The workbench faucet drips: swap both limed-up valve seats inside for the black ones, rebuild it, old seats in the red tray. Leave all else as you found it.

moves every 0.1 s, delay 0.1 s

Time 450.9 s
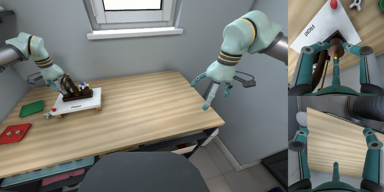C544 R572577333500600500400500498142t500418647i571541647m429541647e625537292 L390596362503600501401503488038t500527646i524487646m477487646e380540291

hold
L501499499
hold
hold
hold
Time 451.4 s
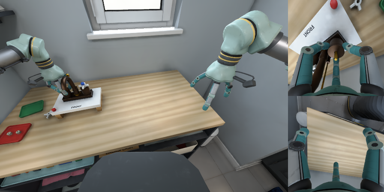C544 R572577333500600500400500498142t500418647i571541647m429541647e625537292 L390596362503600501401503488038t500527646i524487646m477487646e380540291

Lt500490496i489508495m511507495
L500499499500501500500t500496498i495503498m505503498
Lt500501500i501500500m499500500
L500497499500502500500t500502500i501499500m498499500
L500487498t500503500i502499500m497499500
L499475497t500501500i501500500m499500500
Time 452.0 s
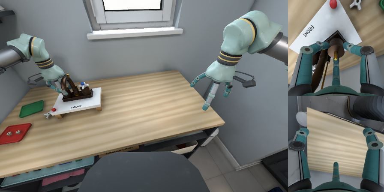C544 R572577333500600500400500498142t500418647i571541647m429541647e625537292 L390596362503600501401503490043t500530646i526485646m474486646e380540291

L490467491500499500500t500503500i503498500m497498500
L480468483500498500500t500504500i504497500m496497500
L468484475500497499500t500504500i504497500m496496500
L461505469500497499500t500503500
